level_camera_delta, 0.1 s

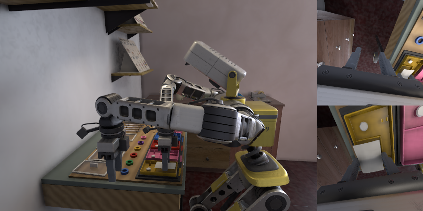R 22 422 740, -1 99 -10, 15 10 98, 57. L -136 341 554, 1 100 0, 15 0 99, 46. Base. Camera 479, 0 24 97, 100 2 0

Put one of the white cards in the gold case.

R500508500499499499499 L500500500 B500500500
